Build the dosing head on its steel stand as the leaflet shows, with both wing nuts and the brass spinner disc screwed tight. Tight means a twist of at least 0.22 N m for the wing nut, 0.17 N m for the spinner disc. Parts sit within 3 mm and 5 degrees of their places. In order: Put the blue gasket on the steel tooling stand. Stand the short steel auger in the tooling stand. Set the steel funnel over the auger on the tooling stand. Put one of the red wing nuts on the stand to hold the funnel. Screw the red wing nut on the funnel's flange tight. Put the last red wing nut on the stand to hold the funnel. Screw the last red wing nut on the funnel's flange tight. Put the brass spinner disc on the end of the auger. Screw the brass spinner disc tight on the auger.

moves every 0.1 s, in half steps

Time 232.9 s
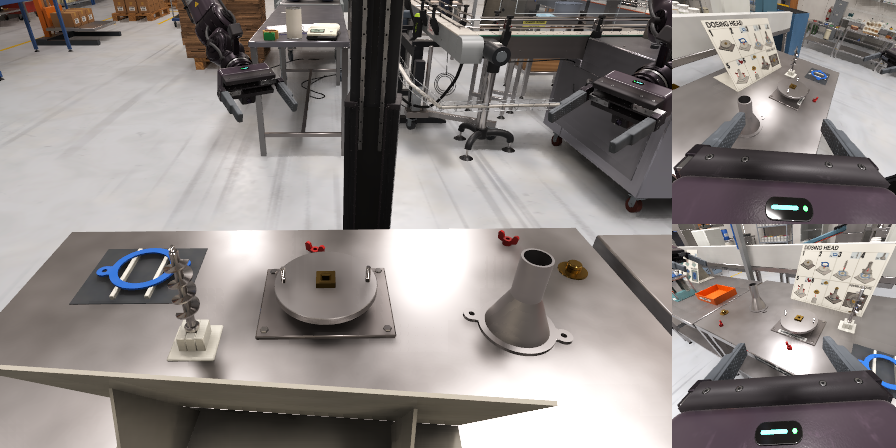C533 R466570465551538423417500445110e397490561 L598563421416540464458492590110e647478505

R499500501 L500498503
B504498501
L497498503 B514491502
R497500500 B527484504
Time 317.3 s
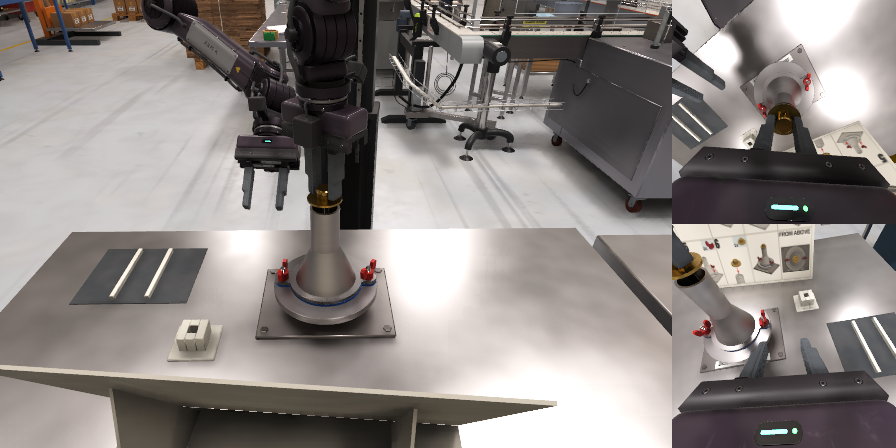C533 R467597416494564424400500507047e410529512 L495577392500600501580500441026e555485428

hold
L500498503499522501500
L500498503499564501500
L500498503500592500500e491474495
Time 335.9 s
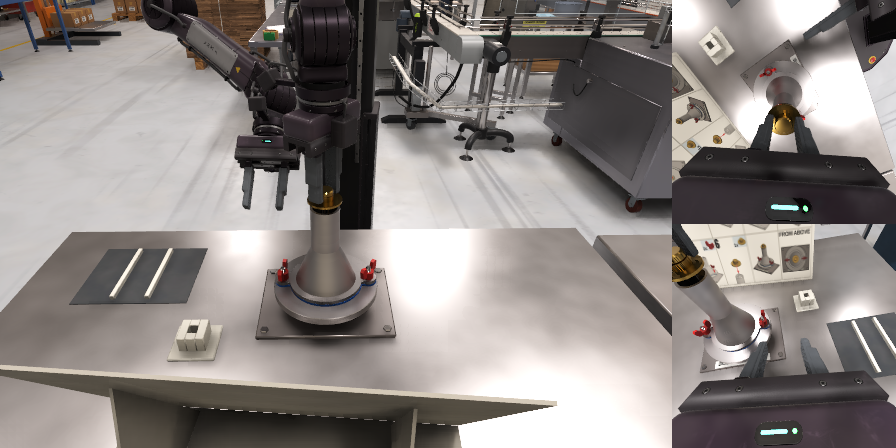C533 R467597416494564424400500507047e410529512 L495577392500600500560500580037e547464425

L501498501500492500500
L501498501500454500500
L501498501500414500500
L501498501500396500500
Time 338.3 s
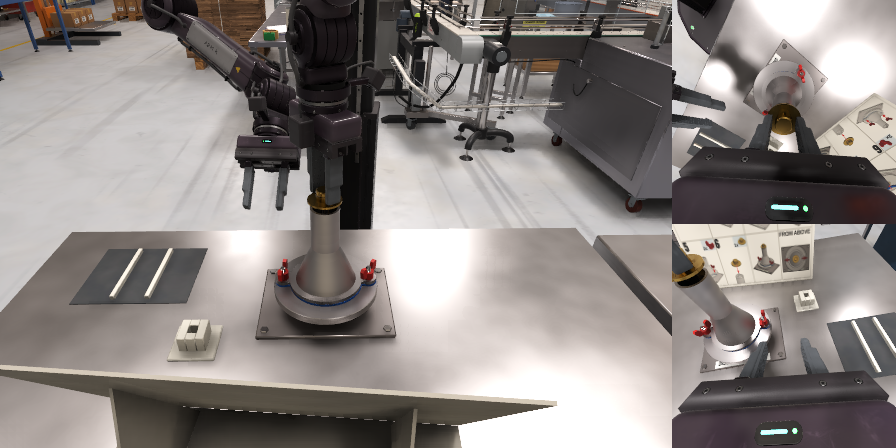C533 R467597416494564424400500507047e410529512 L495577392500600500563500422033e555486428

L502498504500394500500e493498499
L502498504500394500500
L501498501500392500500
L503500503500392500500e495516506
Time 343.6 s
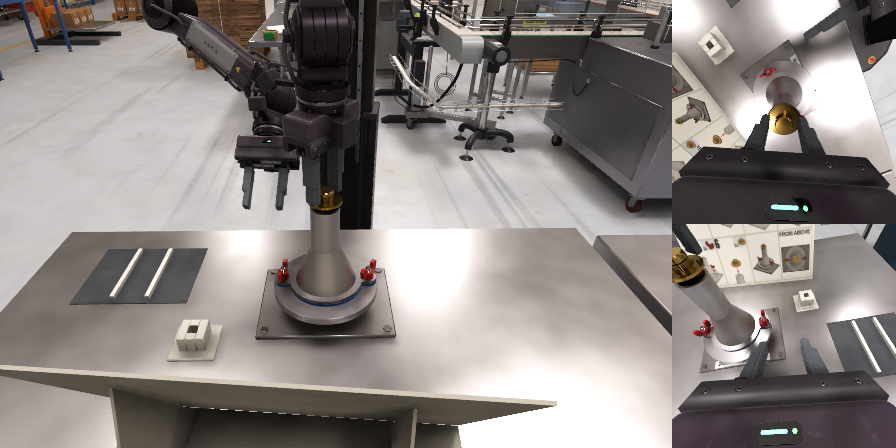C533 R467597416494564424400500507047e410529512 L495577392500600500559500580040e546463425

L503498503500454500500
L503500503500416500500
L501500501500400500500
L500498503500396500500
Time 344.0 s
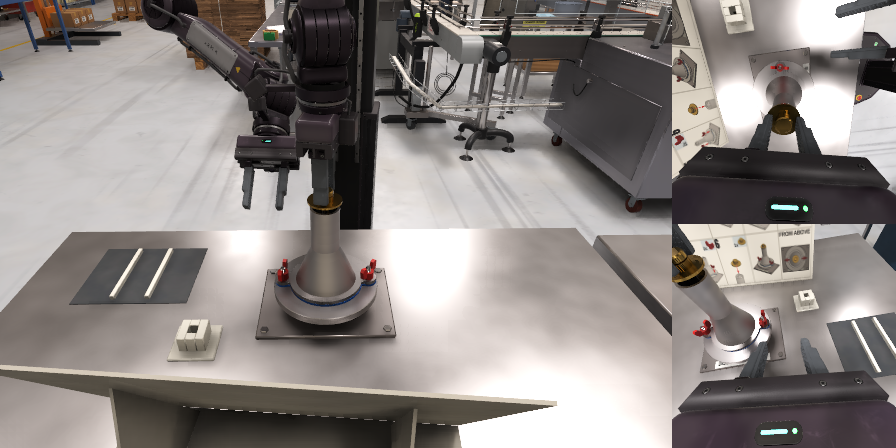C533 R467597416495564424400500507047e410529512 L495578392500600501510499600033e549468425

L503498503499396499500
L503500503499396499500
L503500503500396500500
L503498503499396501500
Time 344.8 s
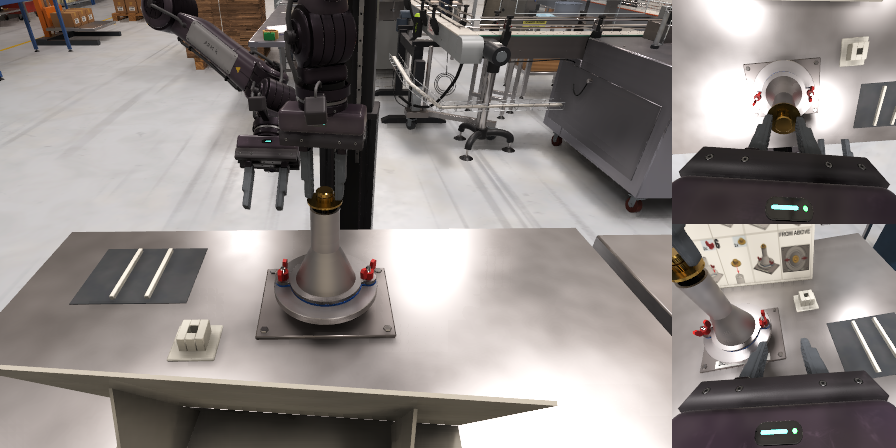C533 R467597416494564424400500507047e410529512 L495577392500600500400500505033e554480426

L502500504500396500500
L501498501500396500500
L501498501500396500500
L502500504500396500500e493510502
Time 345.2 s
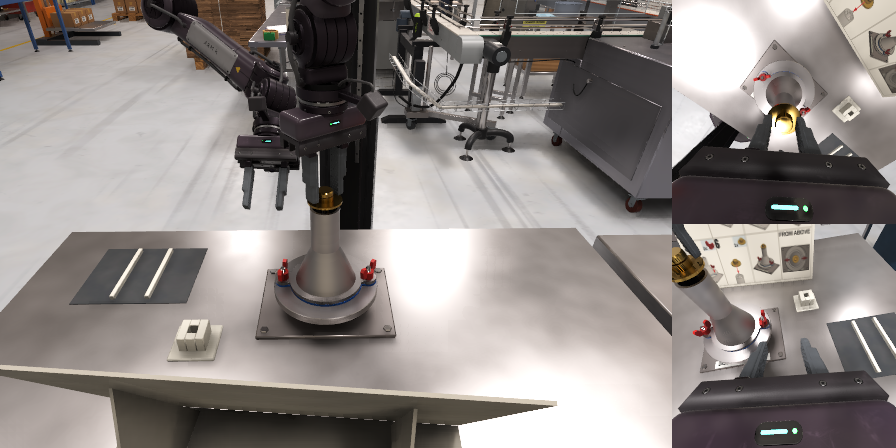C533 R467597416494564424400500507047e410529512 L495577392500600501427500432033e555486428

L502498504499396499500
L501498501499396499500e493496499
L503500503500396500500
L500496503500396500500e494498500
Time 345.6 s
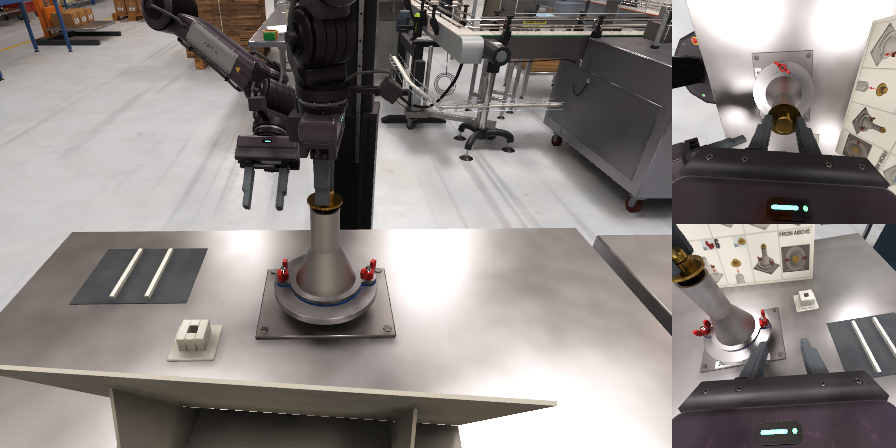C533 R467597416494564424400500507047e410529512 L495577392500600500499500400033e555486428

L502498504500396500500e494498500
L501498501500396500500e496498502
L503500503500396500500e494498500
L500498503500396500500e496500502
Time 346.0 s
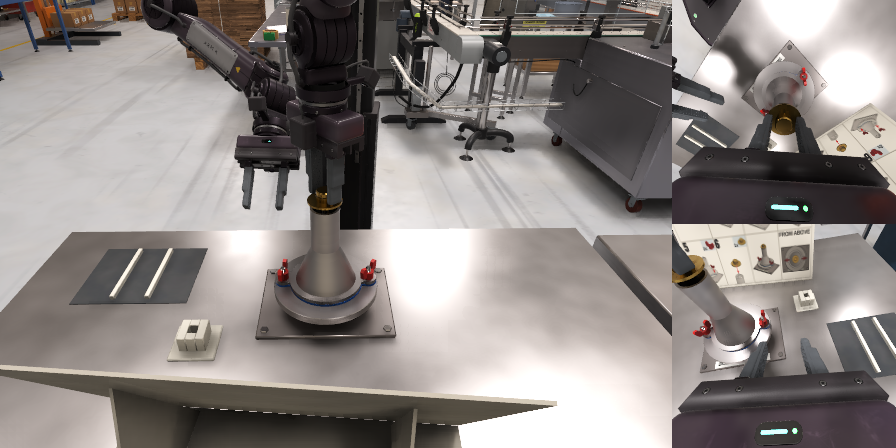C533 R467597416494564424400500507047e410529512 L495578392500600500571500430033e555486428

L500498503500396500500e494498500
L503498503500404500500
L501498501500440500500
hold
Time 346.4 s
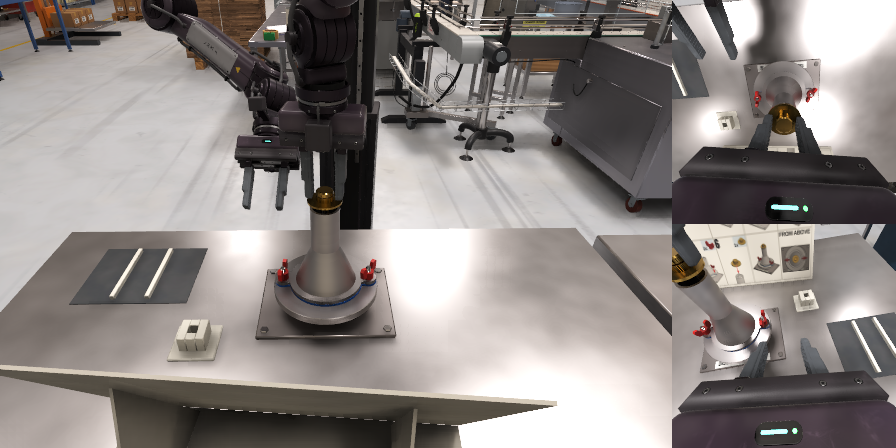C533 R467597416494564424400500507047e410529512 L495578392500600501599500488033e555487428

hold
hold
L502498504499500501467
hold
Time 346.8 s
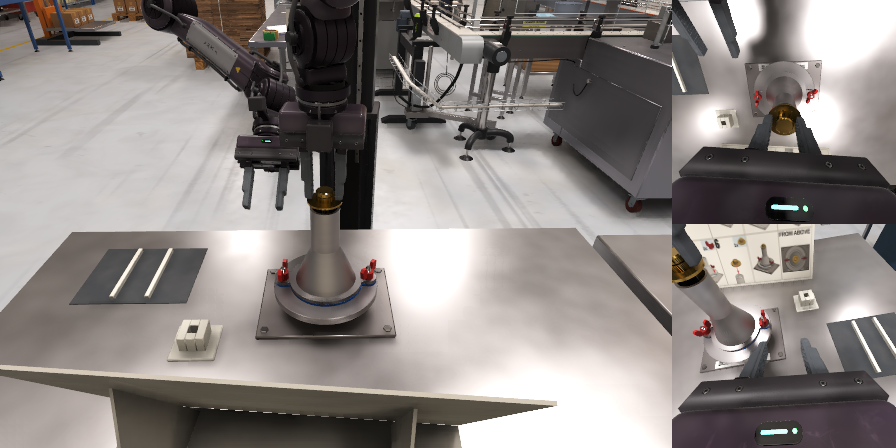C533 R467597416494564424400500507047e410529512 L495578392500600500599500489033e555487428

hold
L501498501
hold
hold
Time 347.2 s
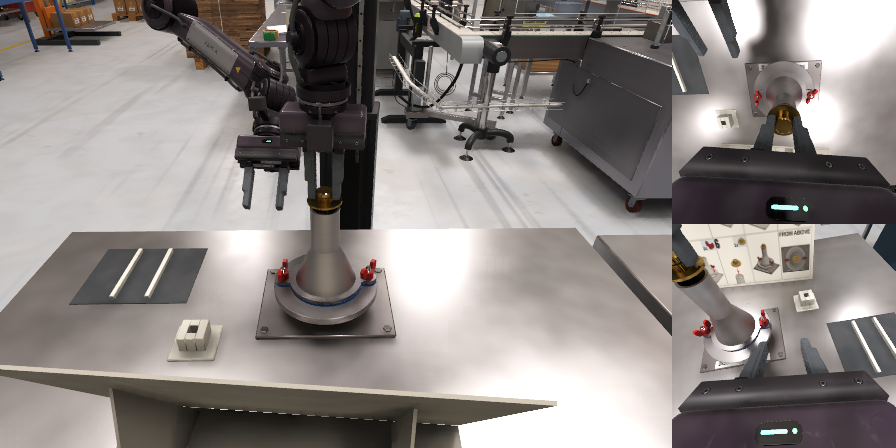C533 R467597416494564424400500507047e410529512 L495578392500600500599500489025e555487428

L501498501499522499500
L501498501500562500500e491480495
L501498501500590500500
L500498503500598500500
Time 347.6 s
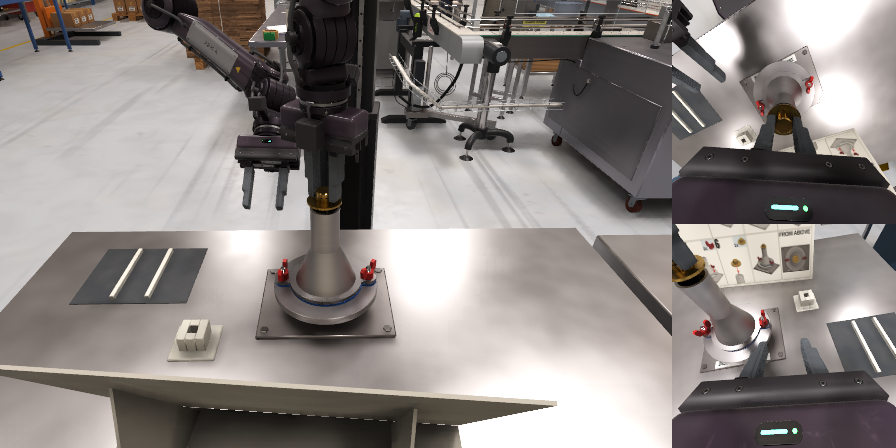C533 R467597416494564424400500507047e410529512 L495578392500600500582500442024e555484427

L502498504500598500500
L502498504500598500500
L500498503500596500500
L500498503500596500500e487474496
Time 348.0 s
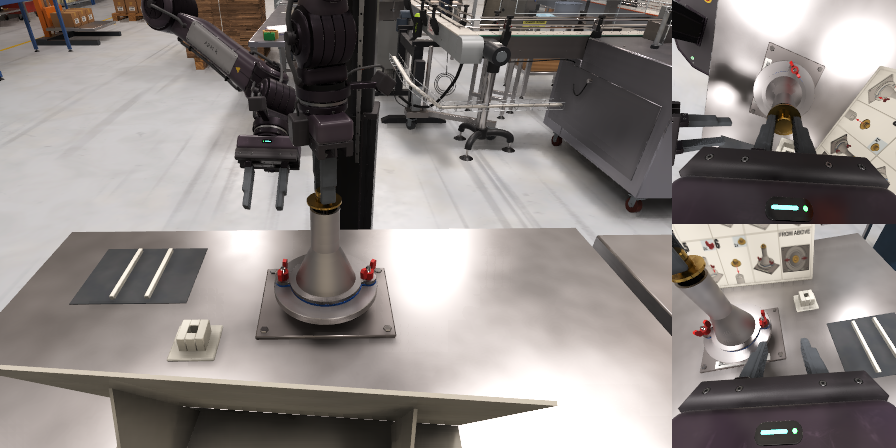C533 R467597416494564424400500507047e410529512 L495578392500600500521500402024e554480426

L500498503500598500500
L500498503500598500500
L502498504500598500500
L502498504500598500500e486474498
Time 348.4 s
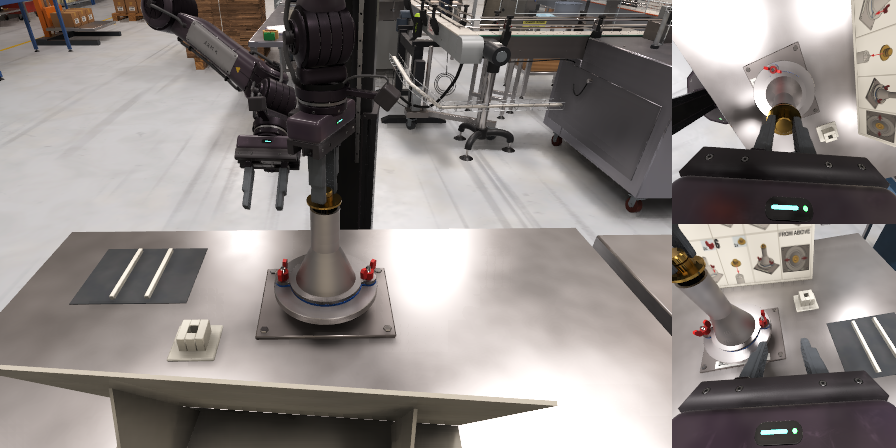C533 R467597416494564424400500507047e410529512 L495578392501600500456500410024e552474425

L500498503501598501500
L501498501501598501500
L503498503500596500500
L502498504500596500500
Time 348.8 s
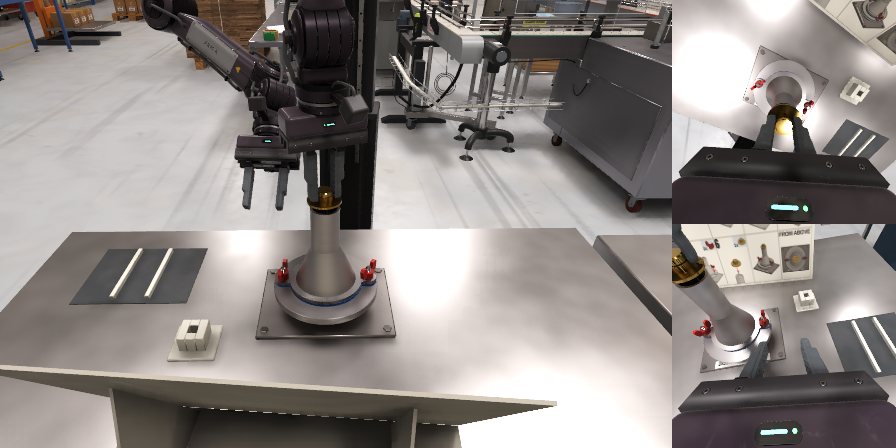C533 R467597416494564424400500507047e410529512 L495578392500600500404500474024e549468425

L503498503500598500500
L503498503500598500500e492496500
L502498504500598500500e497502503
L502498504500598500500e494504500
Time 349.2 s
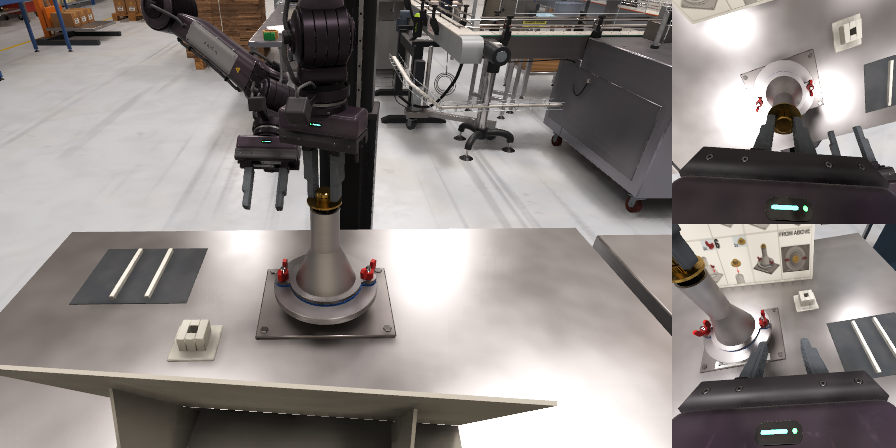C533 R467597416494564424400500507047e410529512 L495578392501600500411501546026e548466425

L500498503500578500500
L501498501499538501500
hold
hold
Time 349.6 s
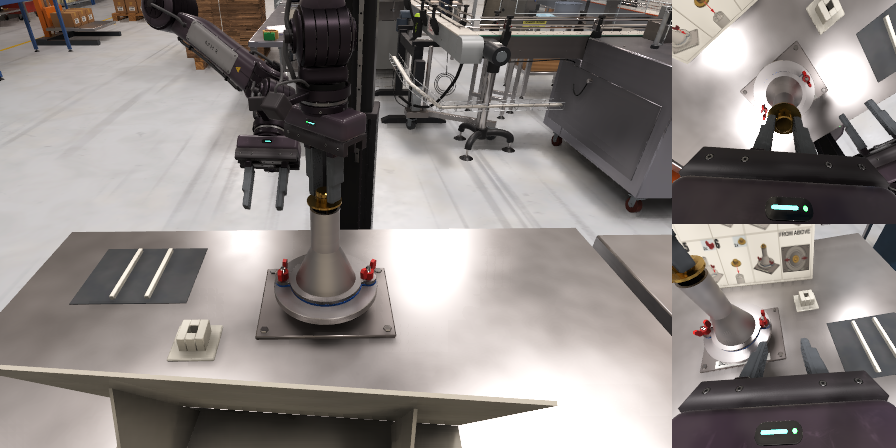C533 R467597416495564424400500507047e410528512 L495578392500600500426500568025e548465425

L501498501500534500500e499512499
L500498503500564500500
L500498503500544500500
L500498503500516500500
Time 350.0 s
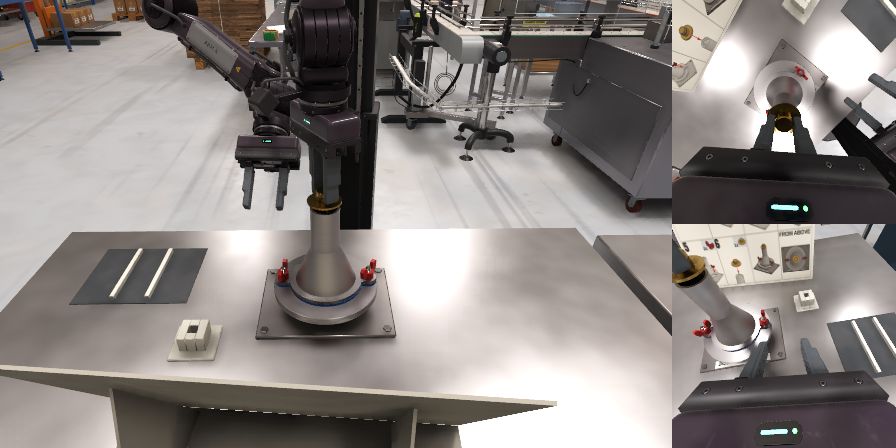C533 R467597416494564424400500507047e410529512 L495578392500600500449500586025e547465425

hold
hold
L500498503500536500500e499508501
L500498503501566501500e499510499
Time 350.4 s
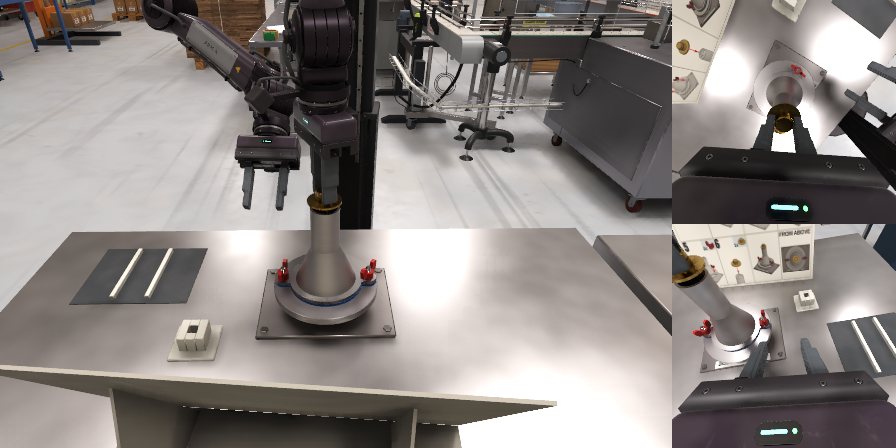C533 R467597416494564424400500507047e410529512 L495578392500600500466500594026e547465425

L500498503501548501500
L500498503500516500500
hold
hold
L503498503500500500515
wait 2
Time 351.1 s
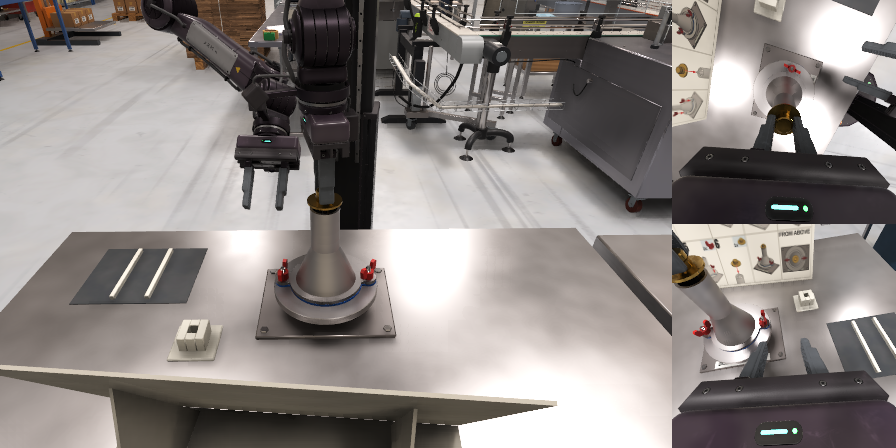C533 R467597416494564424400500507047e410529512 L495578392500600500479500598025e547465425

hold
hold
hold
hold
hold
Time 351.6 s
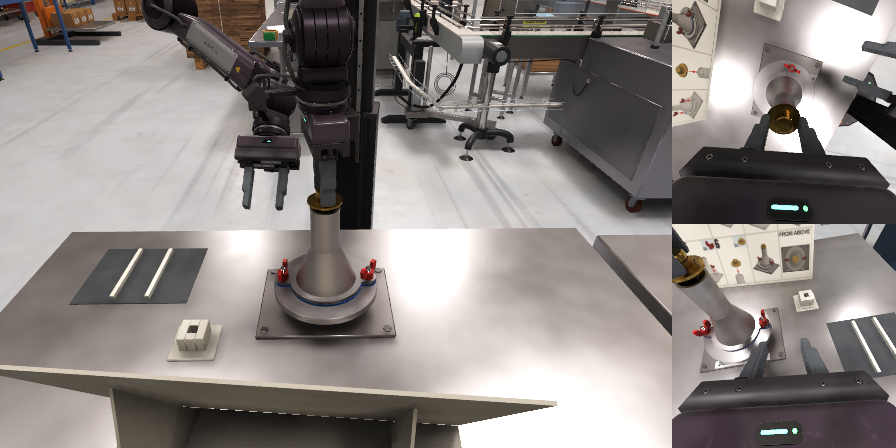C533 R467597416494564424400500507047e410529512 L495578392500600500479500598040e547465425

L502488504
L503468506499500501500
L511456515490500505500
L521456530479500511500
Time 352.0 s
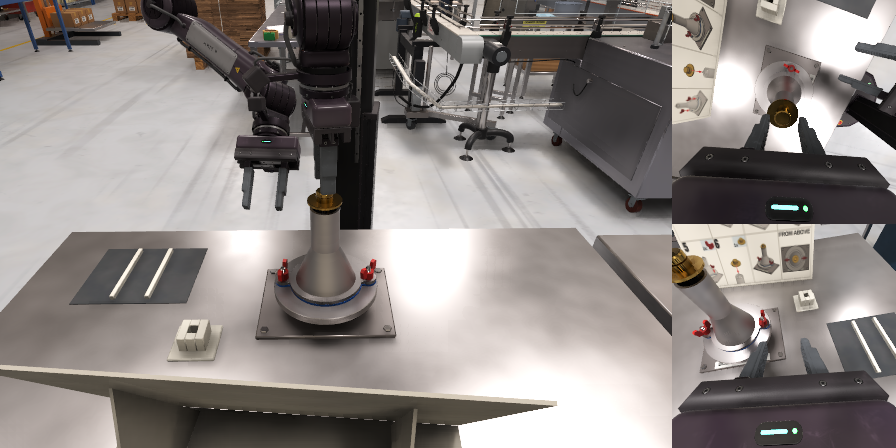C533 R467597416495564424400500507047e410529512 L496572393499600497480503598040e552461425

L529464543474500517500
L530472550471500520500
L529480551470500518500
L526484548471500517500
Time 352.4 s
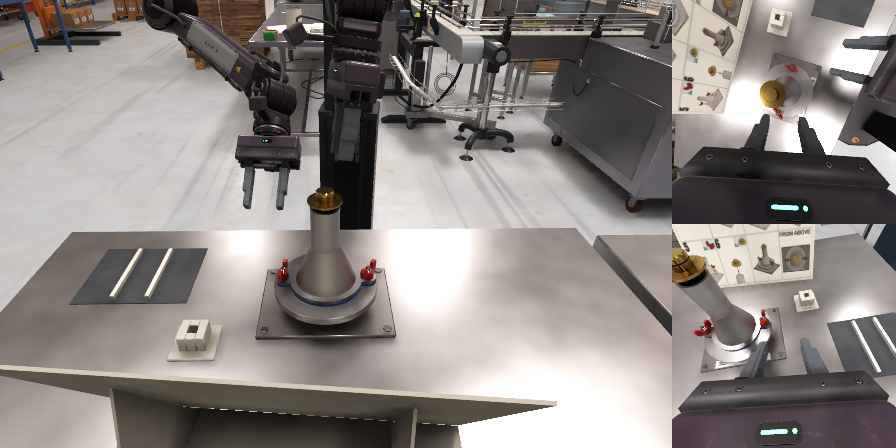C533 R467597416494564423400500507047e410529512 L502566403486596475478521595040e572455426

L520486540477500514500
L515490528485500511500e544512511
L509494517492500506500e533516509
L503498508496500502500e511508502
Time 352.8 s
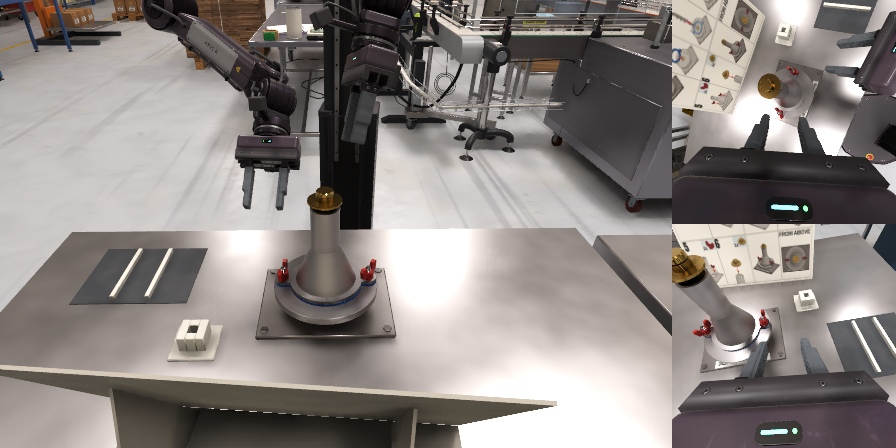C533 R467597416494564424400500507047e410529512 L505563410478590463476532592040e582457429

L500498503
hold
hold
hold
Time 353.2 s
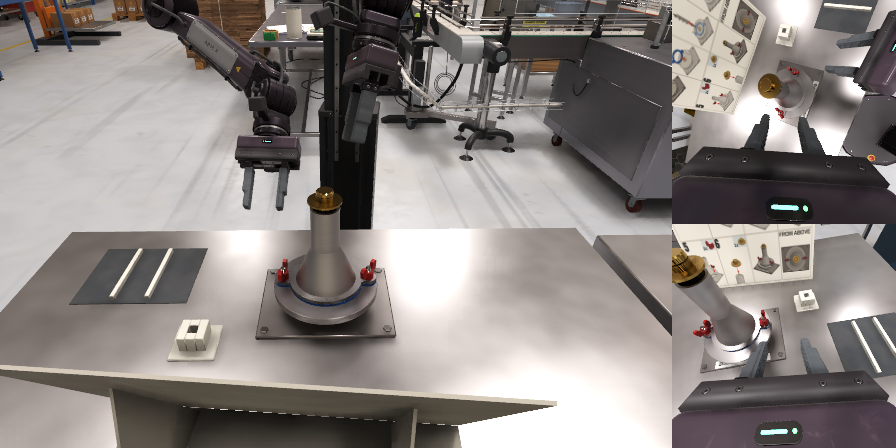C533 R467597416494564424400500507047e411528512 L505563410478590462476532591040e582457429

hold
hold
hold
hold
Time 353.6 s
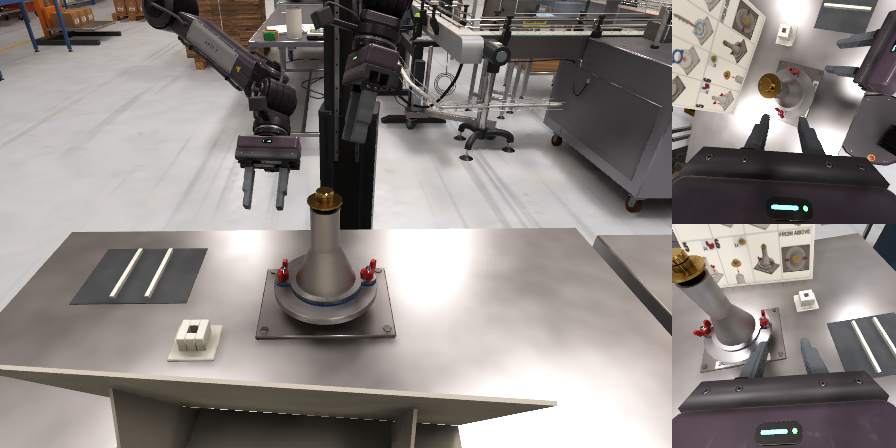C533 R467597416494564424400500507047e410528512 L505563410478590462476532591040e582457429

hold
hold
hold
hold
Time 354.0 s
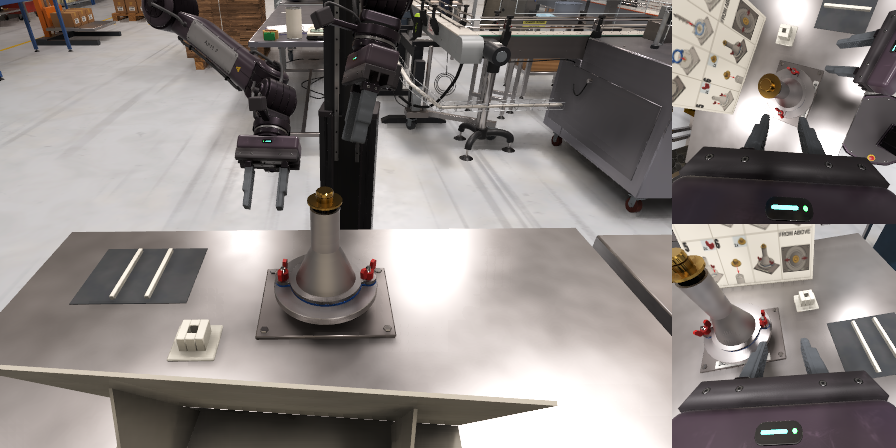C533 R467597416494564424400500507047e410528512 L505563410478590462476532591040e582457429

done
